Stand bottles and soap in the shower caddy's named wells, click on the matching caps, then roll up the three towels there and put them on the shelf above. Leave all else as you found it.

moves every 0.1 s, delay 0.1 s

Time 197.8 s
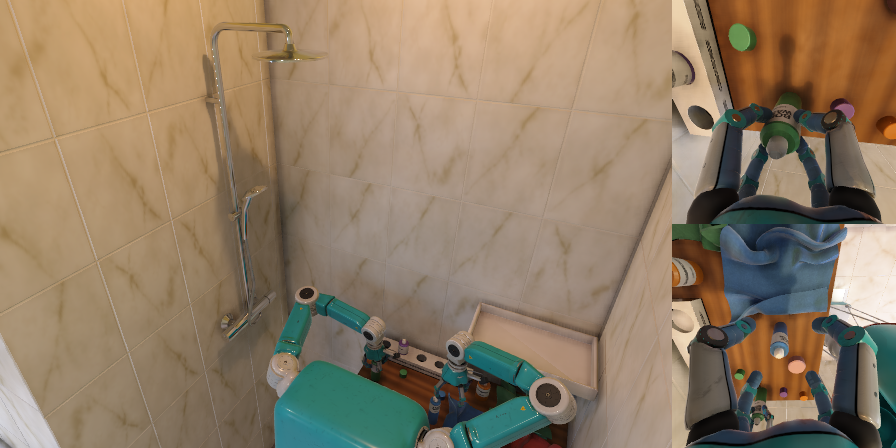C530 R600791481500600500403500475081t500453623i547500623m500547623r453500623e640727422 L542816536508598515527512405033t500523623i526500623m500476623r479500623e477765567

L507470500
L516473500t500486494i482500493m500519492r517500492
L525482500t500485493i480500491m500522490r520500490
L531491501t500483492i478500490m500524489r522500489
L533496501
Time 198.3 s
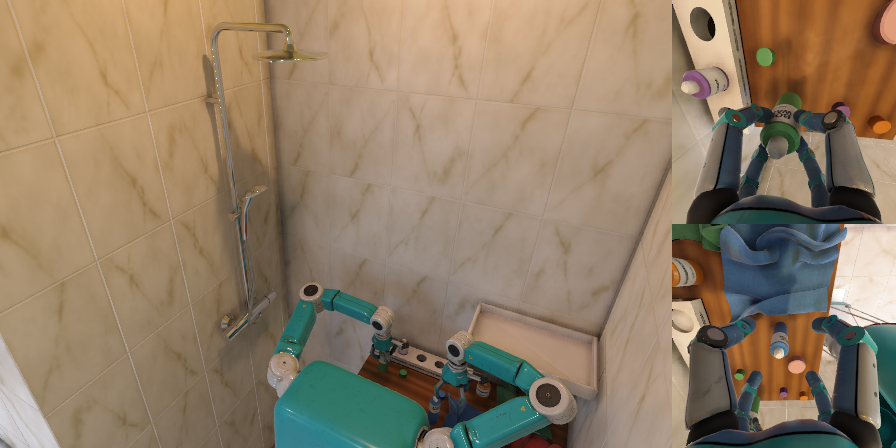C530 R600791481500600500403500475081t500453623i547500623m500547623r453500623e640727422 L552806537508598515527512405033t500523623i525500623m500476623r479500623e485759564

L533498500
L533497500
L534497501
L533498501
L532499504
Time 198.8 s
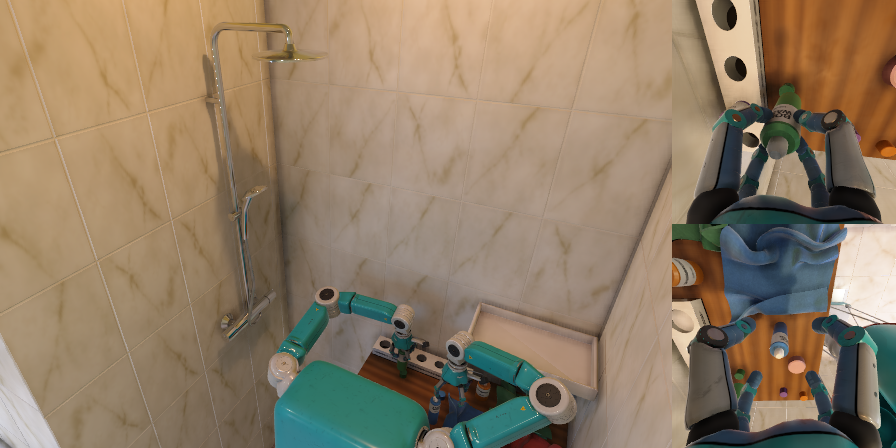C530 R600791481500600500403500475081t500453623i547500623m500547623r453500623e640727422 L571806537508599515527512405033t500523623i525500623m500476623r479500623e500759557

L532499508
L529499514
L525499519
L521500524
L518501525
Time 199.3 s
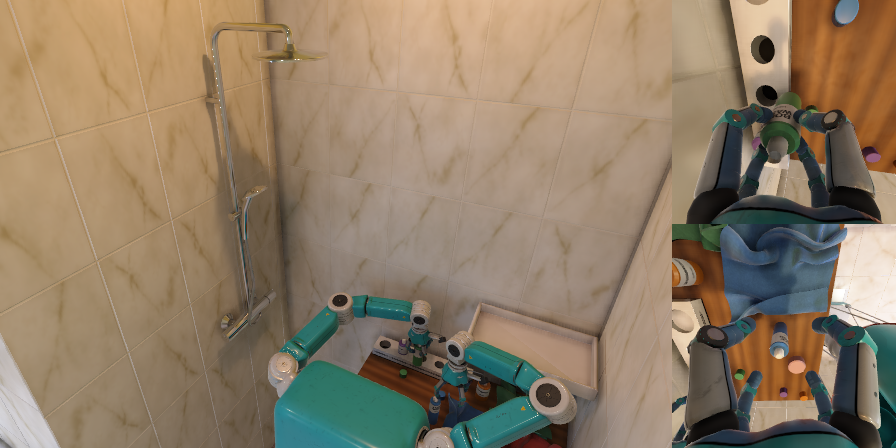C530 R600791481500600500403500475081t500453623i547500623m500547623r453500623e640727422 L586806546508599515527512405033t500523623i525500623m500476623r479500623e510761549

L514501521
L509499514
L504498507
hold
hold
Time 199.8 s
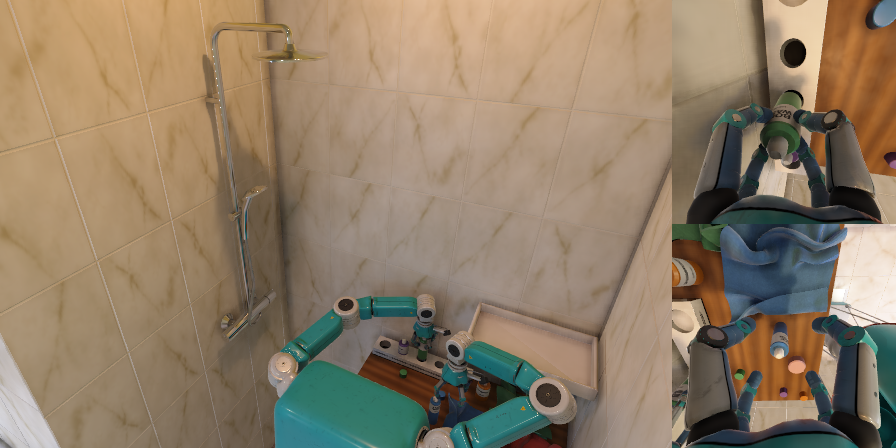C530 R600791481500600500403500475081t500453623i547500623m500547623r453500623e640727422 L590807553508599515527512405033t500523623i525500623m500476623r479500623e514762546

hold
L499500499
L499502499
L499505499
L499506499
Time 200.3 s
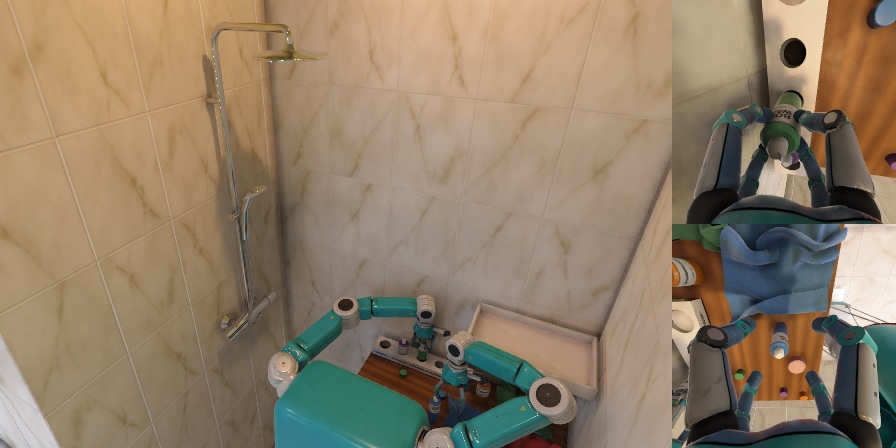C530 R600791481500600500403500475081t500453623i547500623m500547623r453500623e640727422 L590809553508598515527512405033t500523623i525500623m500476623r479500623e514762546

L500507499i478499490m499523489r521499490
L500507499
L500508499
L499507500
L499507500
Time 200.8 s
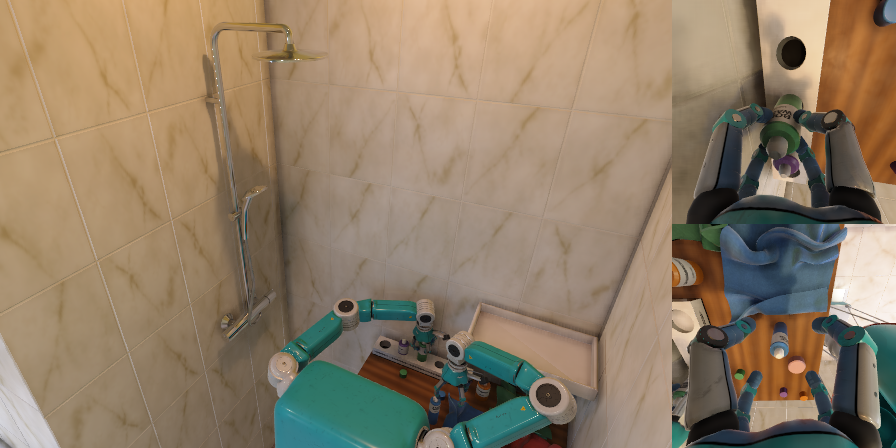C530 R600791481500600500403500475081t500453623i547500623m500547623r453500623e640727422 L590813553508599515527512405033t500523623i525500623m500476623r479500623e514765547

L500507500i478499490m499524488r521499489
L500507499
L500507499
L499505500
L499503500
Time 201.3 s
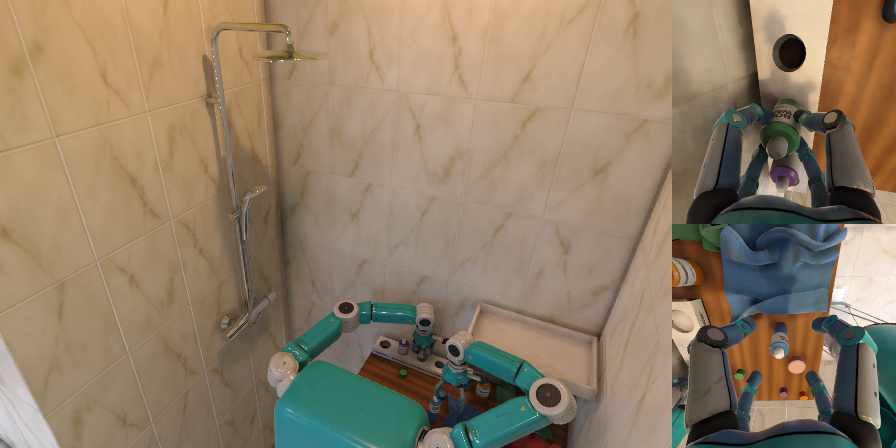C530 R600791481500600500403500475081t500453623i547500623m500547623r453500623e640727422 L590818553508599515527512405033t500523623i525500623m500476623r479500623e513767548

hold
Li478499490m499524488r520499490
hold
Li478499490m499524488r520499490
L500501499t500487494i483499493m499518492r516499493
Lt500495498i494500498m500507498r506500498
Lt500501500i501500500m500499500r499500500
Lt500502500i502500500m500498500r498500500
Lt500503500i503500500m500497500r497500500
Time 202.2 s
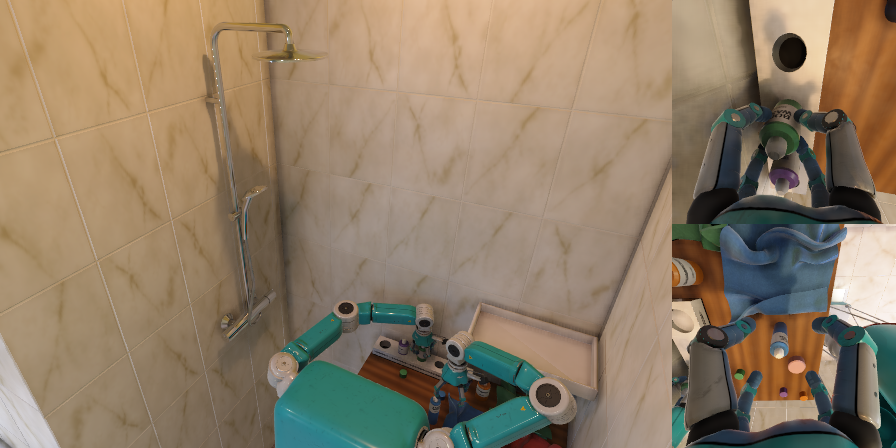C530 R600792481500600500403500475081t500453623i547500623m500547623r453500623e640727422 L590818553509598515527512405037t500524623i528500623m500474623r477500623e513768548

Lt500504500i504500500m500497500r496500500
Lt500510500i509500500m500491500r489500500
Li506500500m500492500
hold
Lr496500500
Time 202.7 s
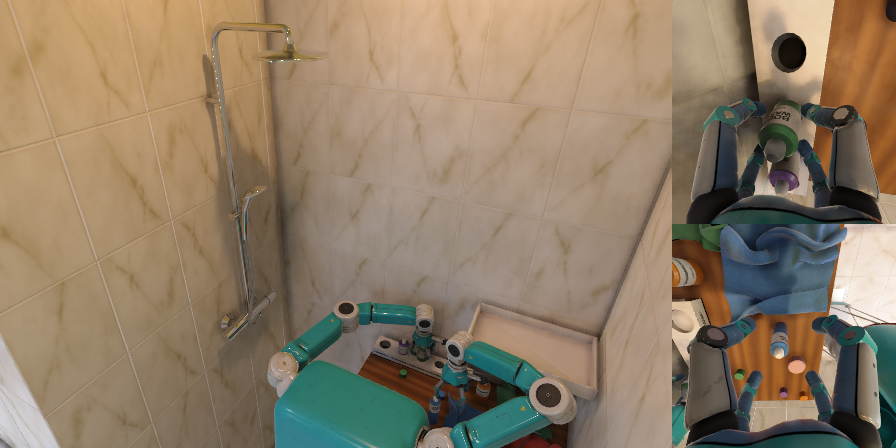C530 R600791481500600500403500475081t500453623i547500623m500547623r453500623e640727422 L590819553508598515527512405055t500535623i535500623m500466623r467500623e513768548

hold
hold
L499491499
L499483499
L499474499
L499467498
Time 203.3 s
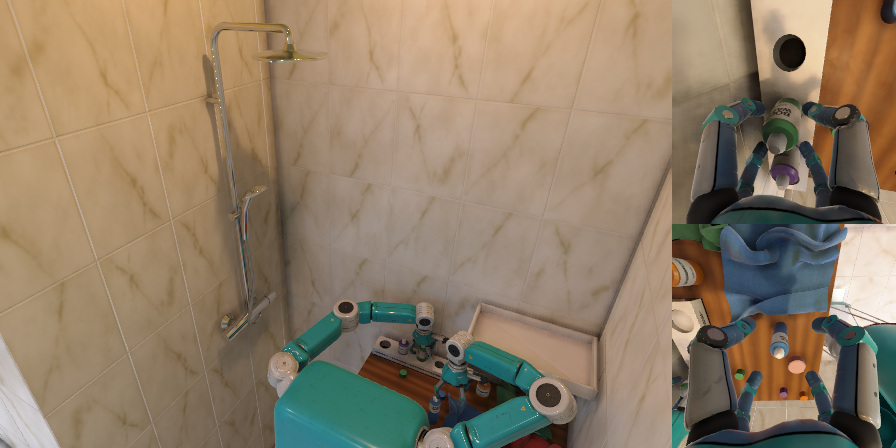C530 R600791481500600500403500475081t500453623i547500623m500547623r453500623e640727422 L590814553508598515527512405057t500535623i535500623m500465623r465500623e513765547

L497465494500499500500
L493468490500498499500
L488477482499495498500
L483486475498492497500
L480493471498491496500
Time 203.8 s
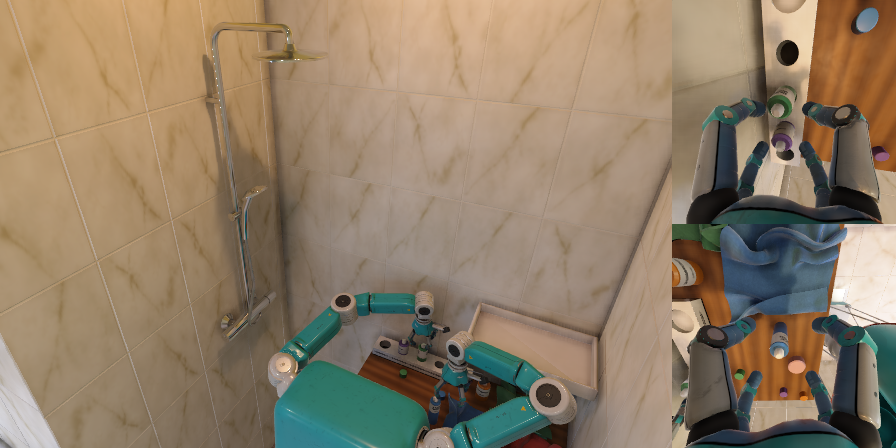C530 R600791481500600500403500475081t500453623i547500623m500547623r453500623e640727422 L585799546510598515534510407057t500535623i535500623m500465623r465500623e509757549

L480495469497491496500
L480496469497491496500
L480497470498491497500
L480496470498491497500
L480495470497491496500
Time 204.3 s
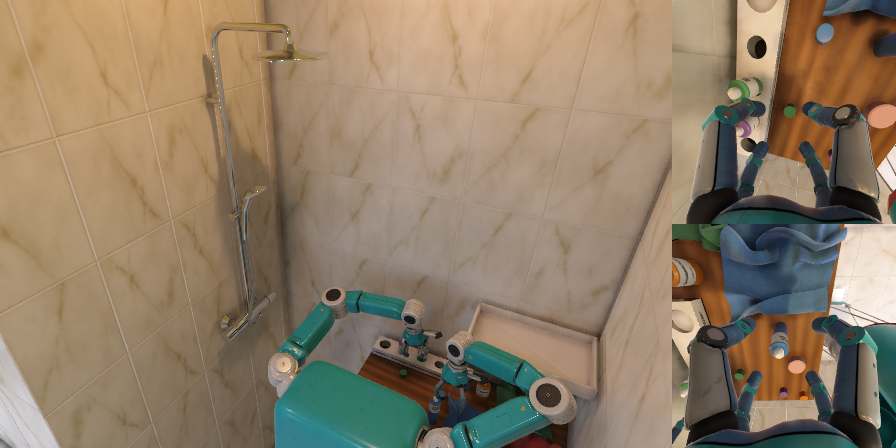C530 R600791481500600500403500475081t500453623i547500623m500547623r453500623e640727422 L576798531515598513549505413057t500535623i535500623m500465623r465500623e502755554

L480496469497491496500
L481496471498491497500
L485496477498493498500
L489497484498495498500
L494499491
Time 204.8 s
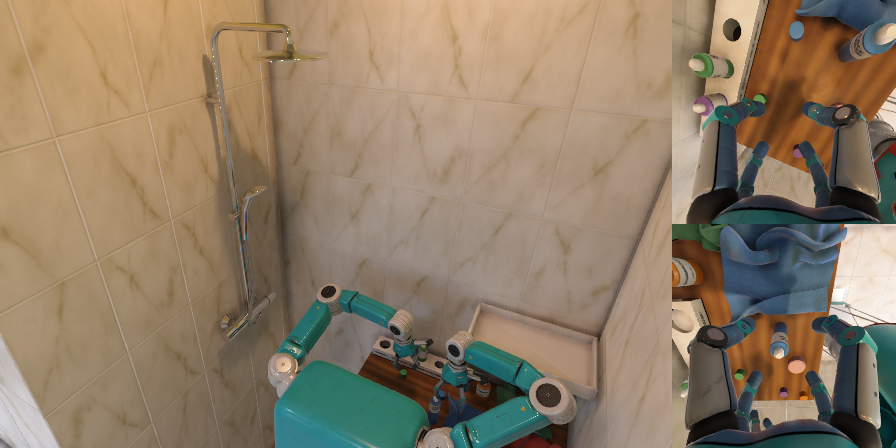C530 R600791481500600500403500475081t500453623i547500623m500547623r453500623e640727422 L566796517519597512561498421057t500535623i535500623m500465623r465500623e499753555

L498499497500499500500
hold
hold
hold
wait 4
B500500496
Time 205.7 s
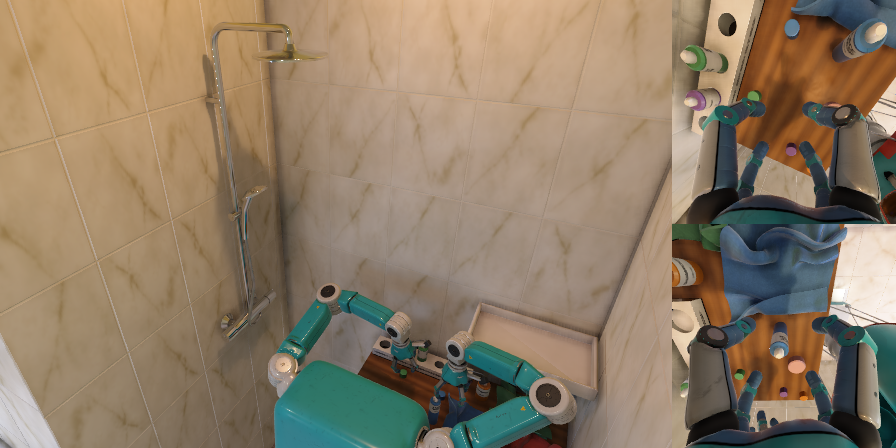C530 R600791481500600500403500475081t500453623i547500623m500547623r453500623e640727422 L565796516519597512562497422057t500535623i535500623m500465623r465500623e499752555

B500500485
B500500468
L500499498 B500499453
B500498442
L501500500 B500496435
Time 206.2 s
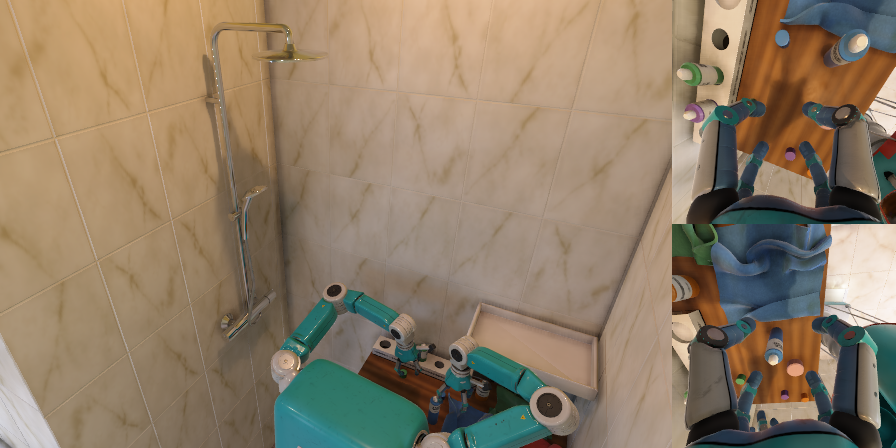C530 R602791472500600500401500484081t500453623i547500623m500547623r453500623e635727407 L571796511520597510554497416057t500535623i535500623m500465623r465500623e512753556

R500499499 L500499499 B500494431
B500492433
B501490439
B501488449
B501486461
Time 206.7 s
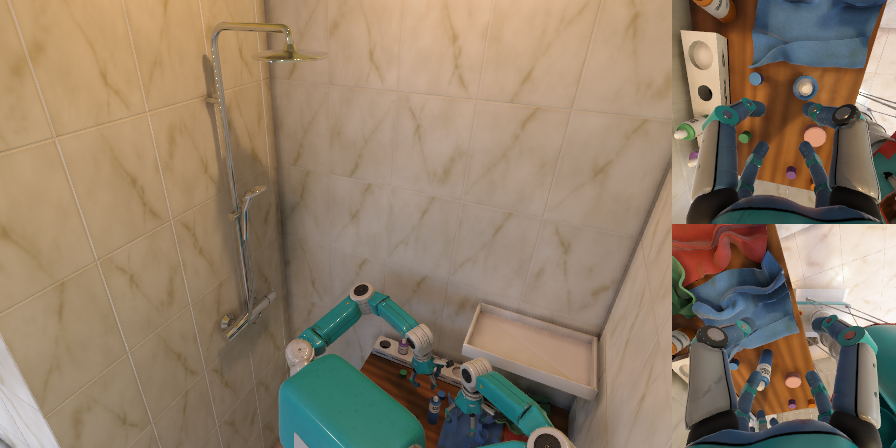C530 R604791452500600500400500508081t500453623i547500623m500547623r453500623e622727382 L584796496522597505533497406057t500535623i535500623m500465623r465500623e536752554

B501487470
B501488482
L489494492
R493497497 L493497496
hold
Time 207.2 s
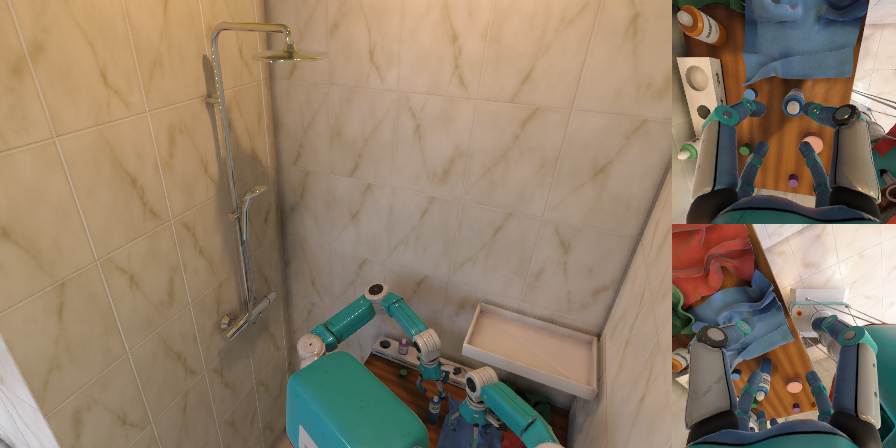C530 R604791446500600500401500513081t500453623i547500623m500547623r453500623e618727375 L586796492522597504528498404057t500535623i535500623m500465623r465500623e540751552

hold
hold
R497498498
hold
hold
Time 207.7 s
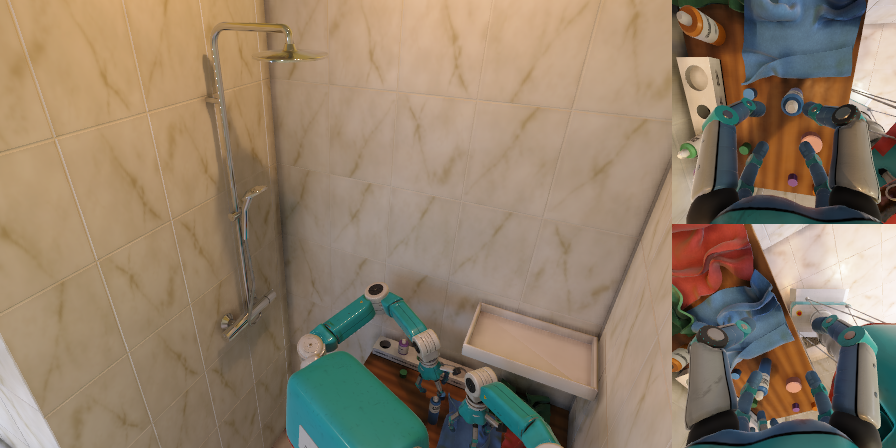C530 R605792447500600500401500514081t500453623i547500623m500547623r453500623e618727375 L586796492522597504528497404057t500535623i535500623m500465623r465500623e540751552

hold
R498500499 L499503498 B500500500
R499500499 L501507497
L502511493
L505515493500501500500
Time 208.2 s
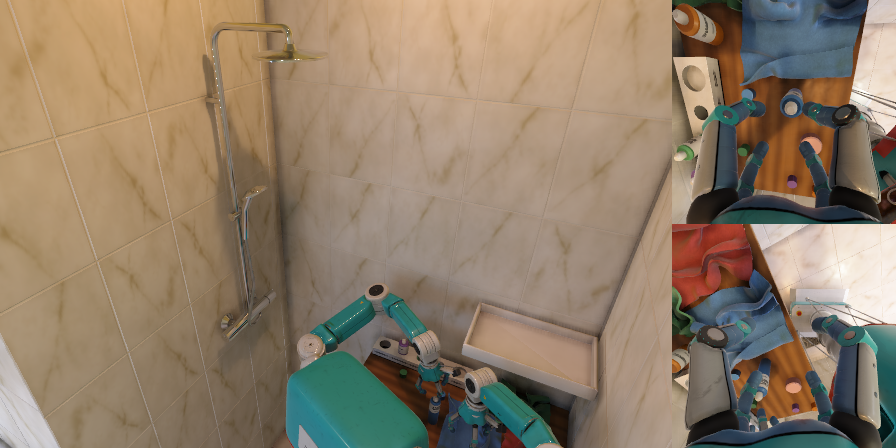C530 R604792446500600500401500514081t500453623i547500623m500547623r453500623e617727374 L587798491522597504528497404057t500535623i535500623m500465623r465500623e541752551

L504518496
L500519497
L498519497
L499520498
L499520500
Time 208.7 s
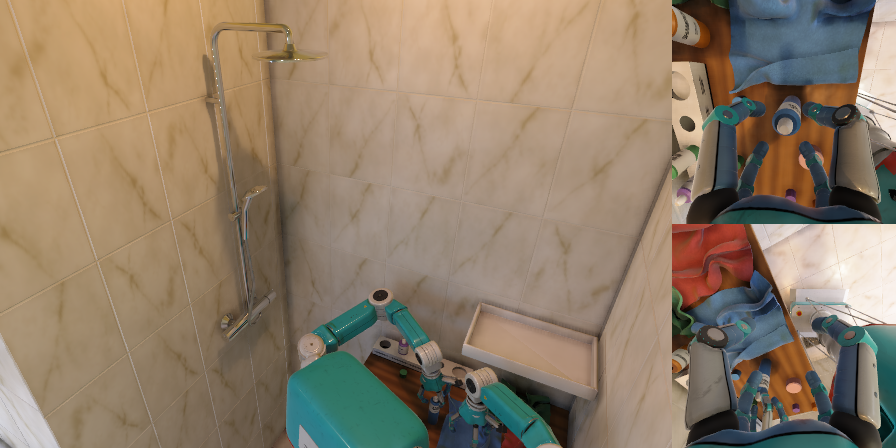C530 R605792446500600500401500514081t500453623i547500623m500547623r453500623e618727374 L589809489522597504527497404057t500535623i535500623m500465623r465500623e544758550

L498519500
L498514499
L498510499
L498505499
hold
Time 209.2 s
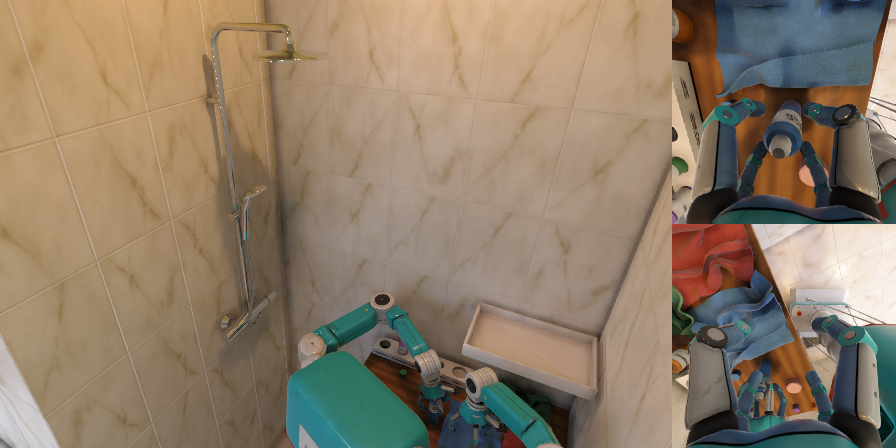C530 R605792447500600500401500514081t500453623i547500623m500547623r453500623e618727374 L589817490522597503527497404057t500535623i535500623m500465623r465500623e544762551

hold
hold
hold
hold
L497499500
